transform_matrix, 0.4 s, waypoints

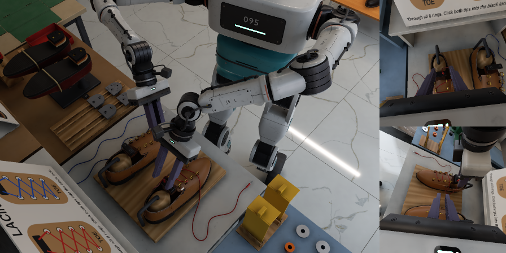R 512 -131 178, 44 43 -79, 90 -26 36, 15. L 626 -55 152, 48 -14 -87, -28 -96 0, 44. Base. Camera 967 264 1071, -48 -30 -82, -47 88 -4
right matrix: 0.053 0.897 0.438 0.512 0.867 -0.259 0.426 -0.131 0.496 0.357 -0.791 0.178; gripper: 0.015
left matrix: 0.831 -0.279 0.481 0.626 -0.242 -0.960 -0.139 -0.055 0.500 -0.001 -0.866 0.152; gripper: 0.044
base: 0.000 0.000 0.000

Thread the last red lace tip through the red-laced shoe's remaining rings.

left matrix: 0.834 -0.280 0.475 0.606 -0.244 -0.960 -0.139 -0.034 0.495 0.000 -0.869 0.198
